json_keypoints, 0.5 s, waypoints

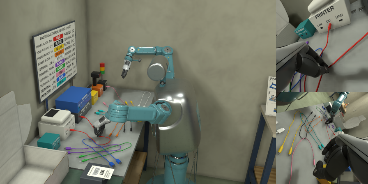R 482 -332 199, 26 0 -97, 0 100 0, 12, tips 17 28 106, 17 66 108, 6 44 74. L 498 244 20, 7 -7 -100, -78 -63 -1, 0, tips 16 -40 125, 18 -51 126, 7 -45 63. Base. Camera 3 1690 974, 16 -90 -40, -98 -19 4
{"right": {"points": [450.6, -331.5, 314.8, 481.7, -347.8, 199.0, 481.6, -316.0, 198.9], "thumb": [17.2, 28.1, 106.3], "index": [17.3, 66.3, 107.9], "middle": [6.3, 43.6, 73.8]}, "left": {"points": [489.7, 252.7, 139.6, 490.0, 237.7, 20.1, 505.5, 250.3, 20.2], "thumb": [16.5, -39.7, 124.8], "index": [18.4, -51.2, 125.7], "middle": [6.6, -45.1, 62.7]}, "base": [0.0, 0.0, 0.000]}

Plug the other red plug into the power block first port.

{"right": {"points": [450.5, -331.4, 314.9, 481.6, -347.8, 199.0, 481.6, -315.6, 198.9], "thumb": [17.0, 28.1, 106.3], "index": [17.5, 66.6, 108.2], "middle": [6.3, 43.6, 74.0]}, "left": {"points": [489.4, 252.8, 139.3, 484.3, 233.7, 19.7, 510.3, 254.8, 19.9], "thumb": [15.3, -25.7, 124.6], "index": [15.4, -67.6, 125.7], "middle": [6.6, -44.3, 71.6]}}
